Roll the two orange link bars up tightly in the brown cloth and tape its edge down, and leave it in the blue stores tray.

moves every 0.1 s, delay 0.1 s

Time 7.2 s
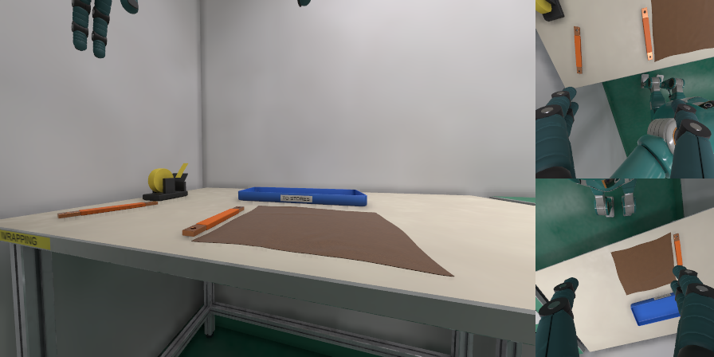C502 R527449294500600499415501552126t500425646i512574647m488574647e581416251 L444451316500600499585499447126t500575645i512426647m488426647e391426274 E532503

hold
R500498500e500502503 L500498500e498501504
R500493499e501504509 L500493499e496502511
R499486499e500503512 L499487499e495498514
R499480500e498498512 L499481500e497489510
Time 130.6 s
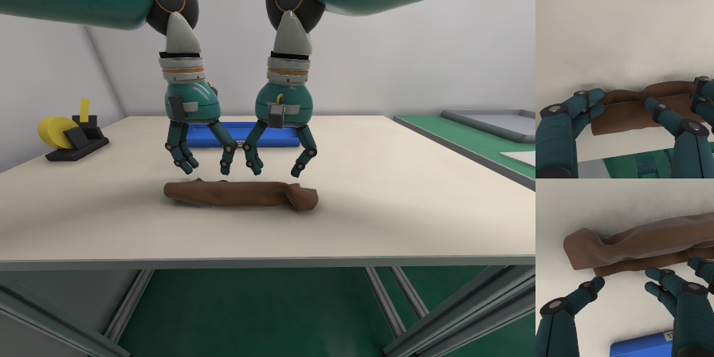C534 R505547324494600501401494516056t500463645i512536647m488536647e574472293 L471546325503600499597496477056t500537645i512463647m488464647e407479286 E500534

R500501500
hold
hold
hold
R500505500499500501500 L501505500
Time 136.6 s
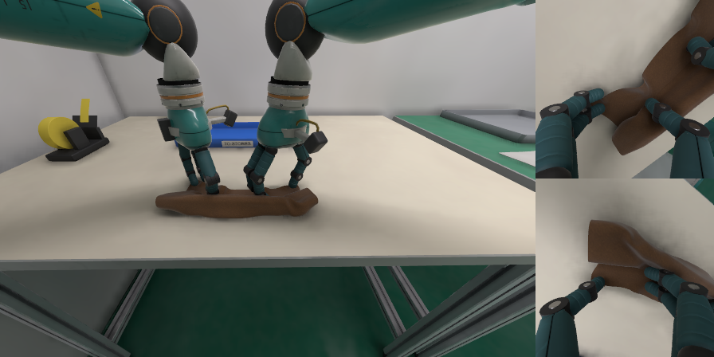C534 R506554318495600497416494446055t500463645i512535646m488536647e575476292 L470553319503600497558496419056t500538646i512464646m488465646e405481285 E500534

R504505497499488501500 L495506496498511500500
R504505496499487500500 L494506496498513500500
R505506496499487500500 L493506496498513501500t500496499i500501501
R507506496499486499500t500495501i500495500 L492506496499513501500
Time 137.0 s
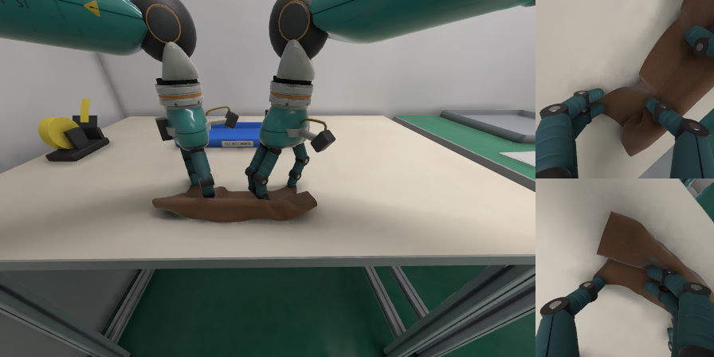C534 R506553317494600496425492434056t500464645i512539647m488536647e576476292 L470553318503600495546494411058t500539646i512464646m488464647e404481285 E500534

R507506496499486499500 L494506496499513500500i500503500m500502500
R505506497499489500500t500493501 L495506496498510500500t500496499i500506499m500505499
R504505498499494500500 L497506497498505501500t500498500i500505500m500504500
Rt500492502i500503501 L498505498498502501500
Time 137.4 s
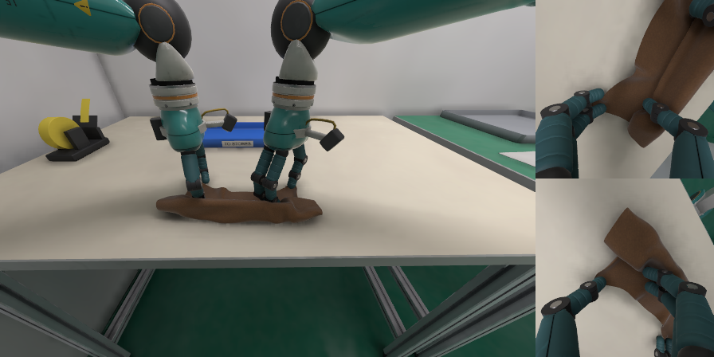C534 R507553316495600495438493422052t500465645i512532646m488536647e577476292 L468553317502600496531495405050t500533645i512465646m488468646e403480284 E500534

Ri500505501 Li500503501
Rt500491502 L499505498
Rt500491501i500506500 Li500503500
Rt500490501i500507500
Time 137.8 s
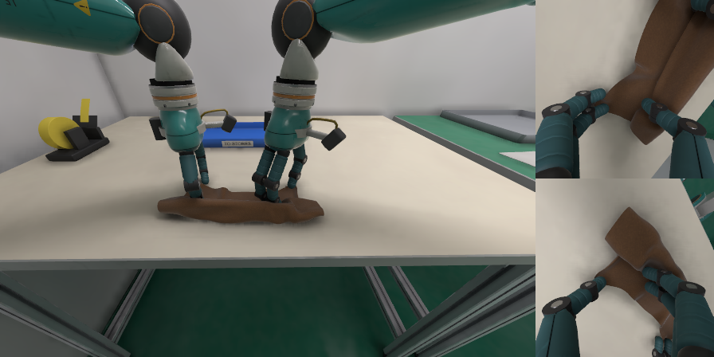C534 R507553316495600495439493421052t500465646i512532647m488536647e577476292 L467553317501600496529495404047t500532645i512466646m488470646e403480284 E500534

hold
Ri500508501 Lt500501500
Rt500490501
Rt500489500i500508500
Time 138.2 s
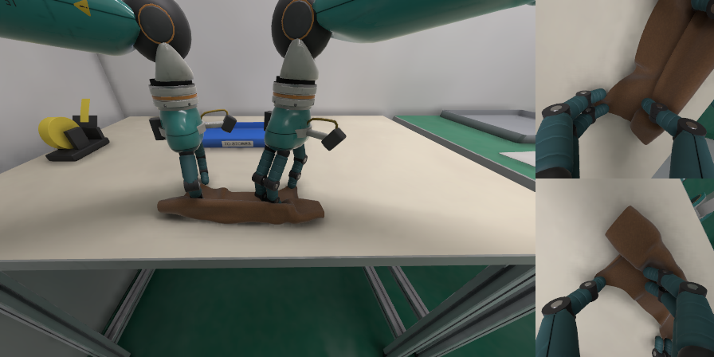C534 R507553316495600495439493421053t500465646i512533646m488536647e577476292 L467553317501600496529495404046t500532645i512467646m488470646e403480284 E500534

Ri500508500
Rt500489500i500509500
hold
hold
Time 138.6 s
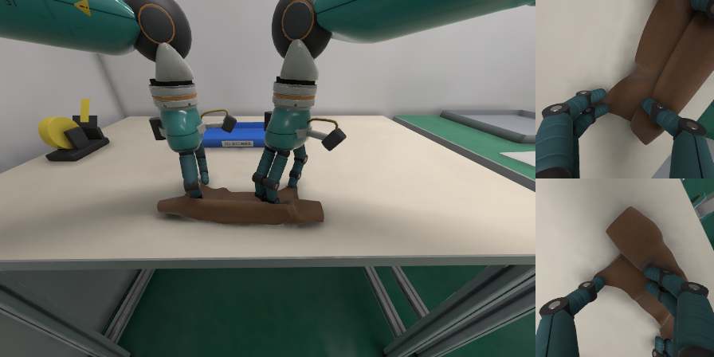C534 R507553316495600494439493421055t500463645i512535646m488536647e577476292 L467553317501600496529495404047t500532645i512467646m488470646e403480284 E500534

Rt500490501
Ri500508501
Ri500509501
hold
Rt500489501
hold
Rt500499501i500499501m500495500 Lt500498500i500504500m500501500
R502503501t500503501i500496500 L499503499t500490498i500510499m500507499
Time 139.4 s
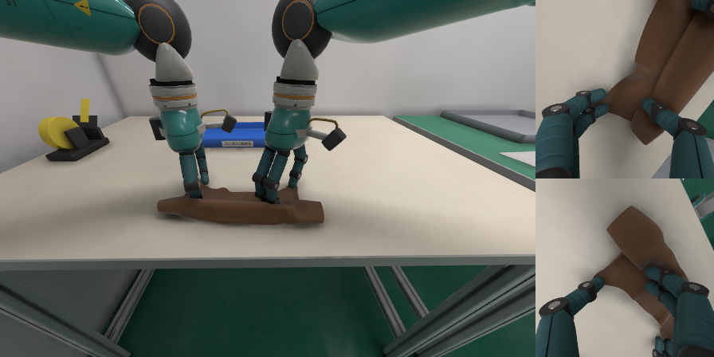C534 R507553316495600494439493421056t500463645i512536646m488536647e577476292 L467553317501600496529495404047t500533645i512467646m488470646e403480284 E500534

R502500502t500504500i500495500m500495500 L499500500t500480495i500517497m500514497
R502492502t500504500i500495500m500495500 L500491502t500476492i500522495m500519495
R502485503500501500500t500505500i500495500m500495500 L500484503499499500500t500482494i500517496
R502485503500504500500t500501500i500499500m500499500 L499485503500494500500t500513505i500492503m500491503
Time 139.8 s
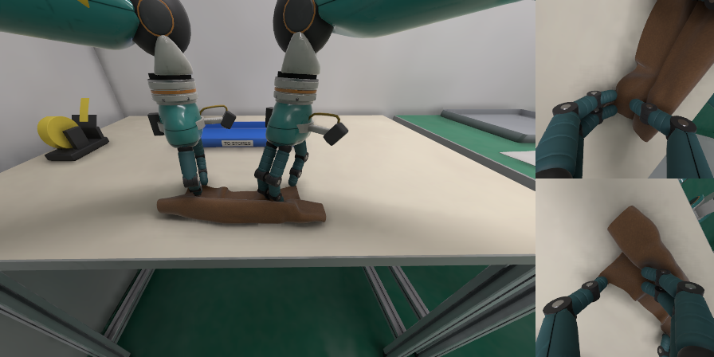C534 R508551316495600494439492421045t500468645i512530647m488530647e577475292 L467550317501600494529494405009t500512639i512485643m488485643e403479284 E500534

R502492501500508500500t500511497i500492498m500492498 L498492501500489500500m500485505
R501497501500508500500t500501500i500499500m500499500 L498496500500489500500i500486504
Rt500508499i500493499m500493499 L499499500
Rt500497502i500502501m500502501
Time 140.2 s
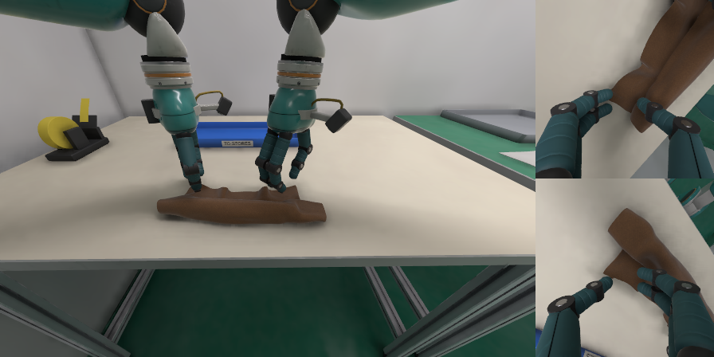C534 R509547317495600495432493427034t500474644i512525646m488525646e579473292 L467547318501600495541495409035t500527645i512475646m488474647e402477284 E500534

R500500500 L500500500
R501495502500501500500t500496501 L499494502500499500500
R501489504500503500500 L499488504500496500500
R502489503500507499500 L499490503500491500500
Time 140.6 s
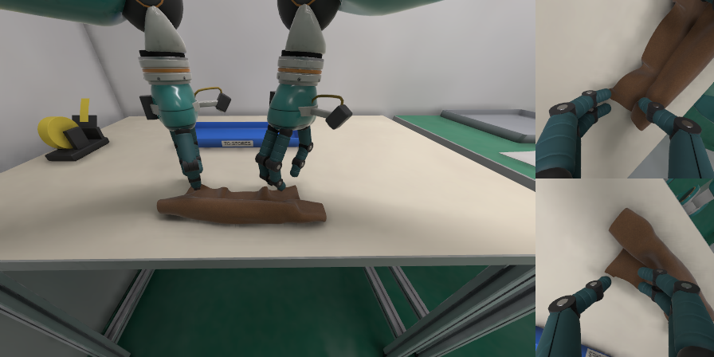C534 R509546318495600495431493428037t500472646i512526647m488527647e579472292 L466545318502600495543495410037t500528646i512473647m488473647e402477284 E500534

R502495501500511499500 L499496501501486501500
R501499500500513499500 L498499500501482501500
R502499500500513499500 L498499501501481501500
R502498500501513499500 L498499501501482500500
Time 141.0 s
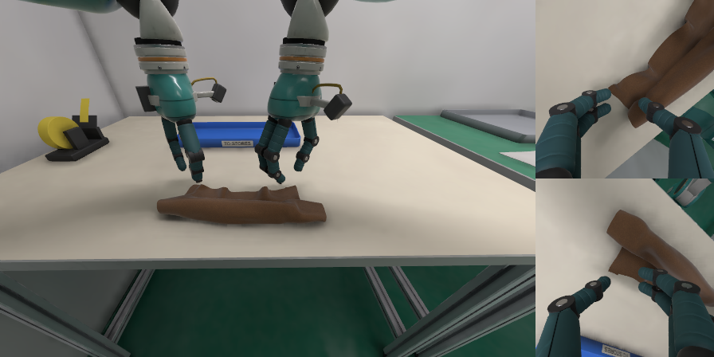C534 R509543319496600496420494440038t500472646i512527647m488527647e579471292 L466543319502600496562496421037t500528646i512473647m488473647e401475284 E500534

R502499500501514499500 L498499500501482500500
R502500500500514499500 L498499500501482500500
R503499500500513499500 L498499500500482501500
R503499500500513499500 L498499500500482501500
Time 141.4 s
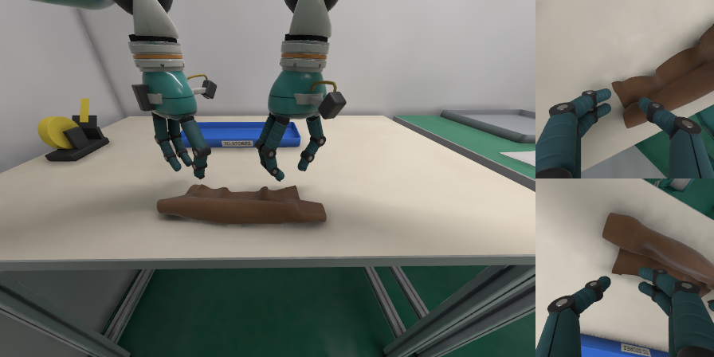C534 R510542319497600498410496458038t500472646i512527647m488527647e580470292 L465542319502600498580497440037t500528646i512473647m488473647e400475283 E500534

R502499500500514499500 L499498500501482501500
R502499500500514499500 L498499500501482500500
R502499500500513499500e501495500 L498499500501482500500
R502499500501513499500 L498499500501481501500
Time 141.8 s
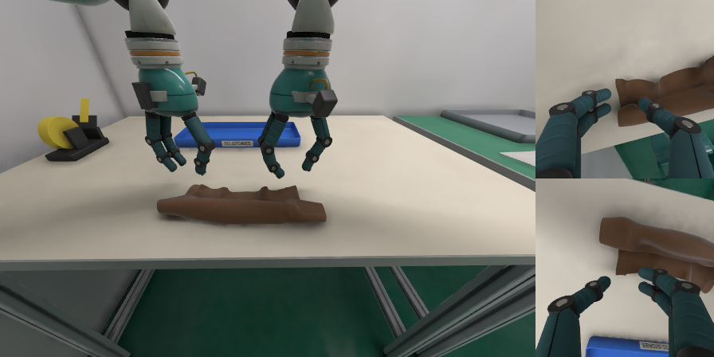C534 R512542319498600499402498479038t500472646i512527647m488527647e581469292 L464541319501600499595498467037t500528646i512473647m488473647e399475283 E500534

R502499500501513499500 L498499501501481501500
R503499500500513499500 L498500501501482500500
R502500500500513499500 L498500500501483500500
R501501500500509499500 L499501500500488501500
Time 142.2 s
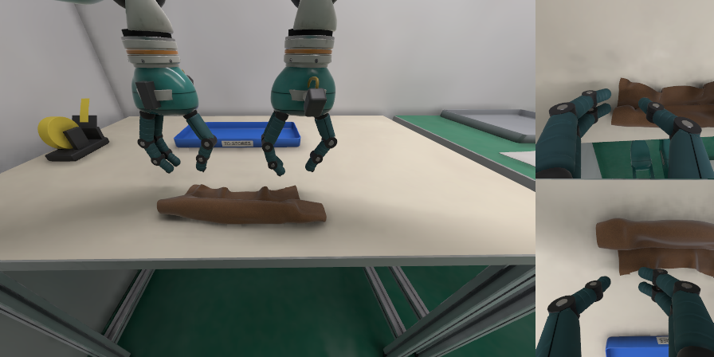C534 R513541319500600500400500496038t500472646i512527647m488527647e581468291 L463541320501600500600499491037t500528646i512473647m488473647e399475283 E500534

R501503500 L499502500
R501502500500501500500
hold
L500501500
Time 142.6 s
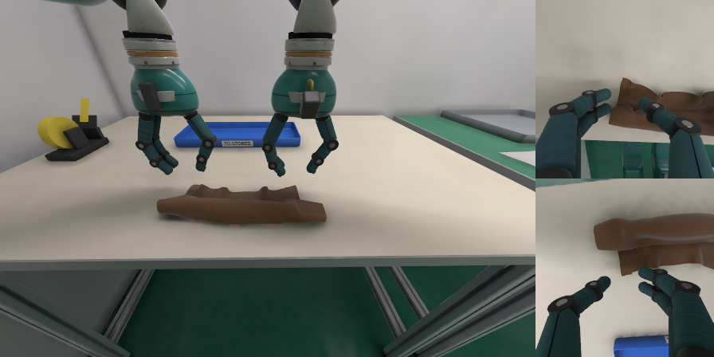C534 R513542319500600500400500502038t500472646i512527647m488527647e581469291 L463541320500600500600500499037t500528646i512473647m488473647e399476283 E500534

hold
hold
hold
R497501496500492500500t500494500i500507500m500507500 L503500502501493499500t500506500i500493500m500494500
R494501492500485500500t500485500i500515500m500515500 L506500505501485499500t500515500i500485500m500485500
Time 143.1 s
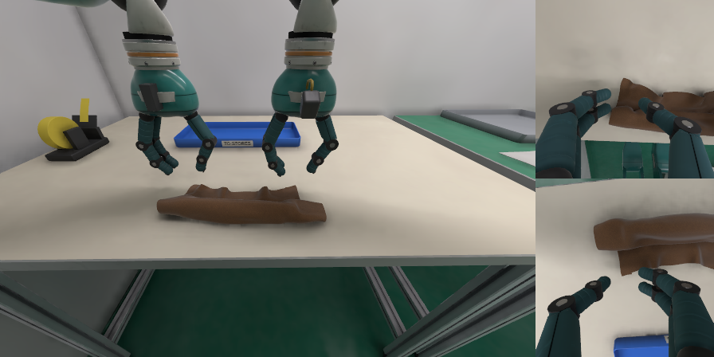C534 R513542319500600500400500502038t500472646i512527647m488527647e581469291 L463541320500600500600500498037t500528646i512473647m488473647e399476283 E500534

R493501491500482500500t500478500i500523500m500522500 L508500507500482499500t500522500i500478500m500478500
R494500491500482500500t500475500i500526500m500526500 L508500507500482500500t500526500i500474500m500474500
R494500491499482500500 L508501507501482500500
R493500491499482500500 L508501507501482499500
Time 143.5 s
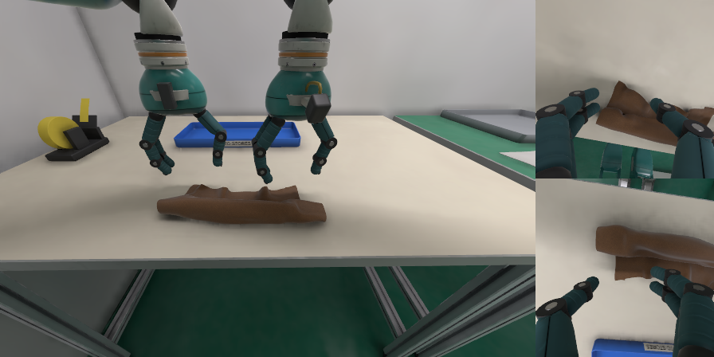C534 R510542315500600500402500478079t500451646i512548647m488547647e580469292 L466541322500600500597500522079t500549646i512453647m488453647e402477284 E500534

R493500491500482500500 L507500507501482499500
R493500491500482500500 L507500507501482500500
R493500492500482500500e496497501 L508501507501482500500
R494500492500482500500e496497501 L508501507501482499500
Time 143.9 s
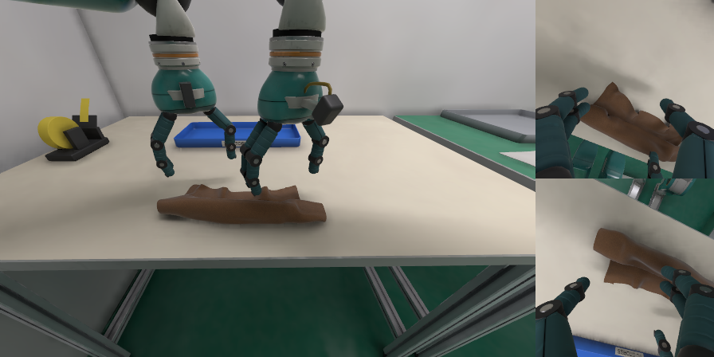C534 R507542311500600499412500453099t500442646i512558647m488558647e578469292 L469542325501600501588499547099t500559646i512442647m488442647e406478286 E500534

R494500491499482500500e496498501 L508500506501482499500
R493501491499482500500 L507500507501482499500
R493500491500482501500 L508500507501483500500
R493500491500482501500 L508500507501483500500
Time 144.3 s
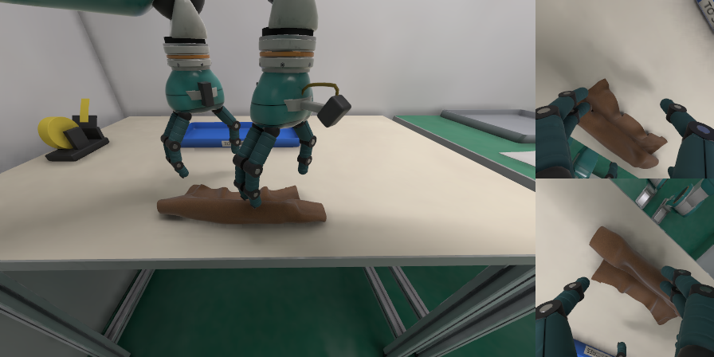C534 R504542307500600499430499428099t500441646i512558647m488558647e576469293 L473542329501600503570497572100t500559646i512442647m488442647e410479288 E500534

R494500491500482500500 L507500507501482499500
R493500491500482500500 L507501507501482499500
R493500492499482500500 L507501506500482500500
R493500492499482500500 L508500506500482500500
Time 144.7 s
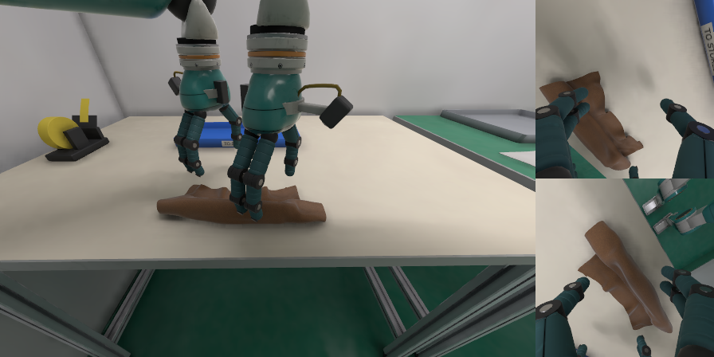C534 R502542304500600498449498414099t500441646i512558647m488558647e574469293 L476542331501600504551496586100t500559646i512442647m488442647e413480288 E500534

R494500491500483500500 L508500507501482499500
R494500491500483500500 L508501507501482499500
R493500491500482500500 L507501507501482500500
R493501492500482500500 L508500506501483500500
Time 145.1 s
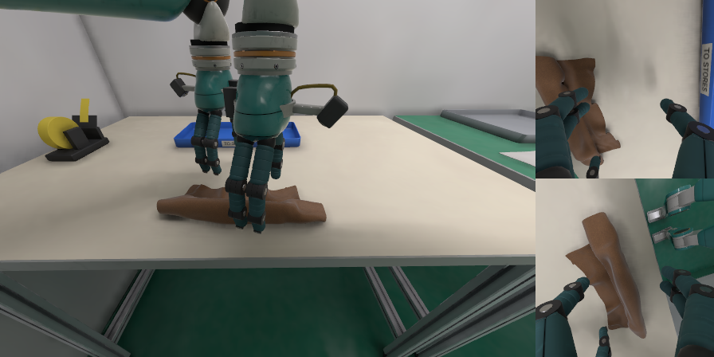C534 R499542300500600498473498404099t500441646i512558647m488558647e572469293 L479542334501600504526496596100t500559646i512442647m488442647e418481290 E500534

R492502493500484500500 L509502505501485499500
R490504494500488500500e490499501 L511503504501488499500
R486508496500493500500 L514506501500493500500
R483511499 L516508499
